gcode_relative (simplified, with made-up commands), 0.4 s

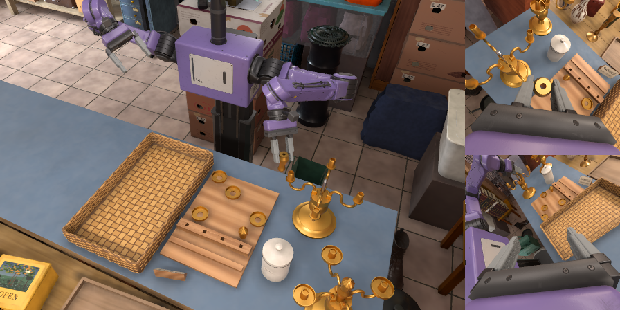R 399 -152 434, 16 74 -66, 88 -41 -24, 94. L 487 432 281, 50 36 -79, 60 -80 1, 36. Base. Camera 1272 596 1101, -64 -28 -72, -40 92 1

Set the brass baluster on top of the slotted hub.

T2 G91 G1 X-1.5 Y7.4 Z5.1 A0.2 B0.2 C0.7 S26.1
